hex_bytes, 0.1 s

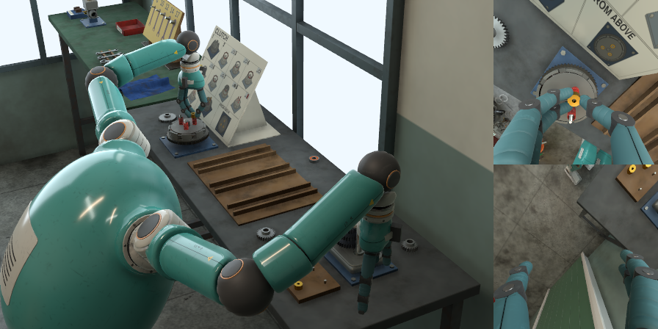R 203 845 1062, 0 100 1, 37 -1 93, 126, tips 0 -75 146, 12 74 147, -12 74 147. L -205 961 2088, 0 100 0, 87 0 -49, 8, tips 0 13 146, 12 -12 146, -12 -12 146. Base. Camera 1070, -2 49 87, 100 4 0

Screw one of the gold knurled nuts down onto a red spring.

8008008008008008000008008008008008008008008008007F9802802800800AA1FFF800800800800800800800800800800800800
